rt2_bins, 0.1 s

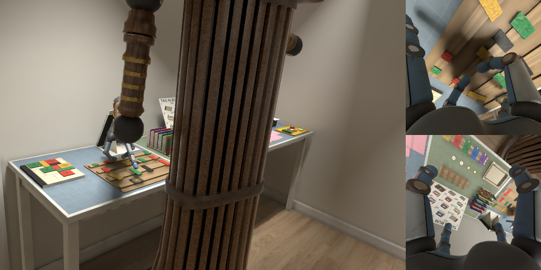R 534 -402 1246, 0 0 -100, 0 100 0, 195, tips 0 -110 179, 109 0 179, 0 109 179, -109 0 179. L 467 161 848, 2 0 -100, 22 -98 0, 28, tips 0 24 163, 143 0 160, 0 -24 163, -144 0 160. Base. Camera -936 681 1470, 77 -56 -29, -56 -82 11

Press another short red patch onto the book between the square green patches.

0 128 128 128 128 128 128 0 128 128 128 128 128 128 128 128 128 128 128 128 129 106 128 128 128 128 218 128 128 128 128 128 128 128 128 128 128 128 128 128 128 128
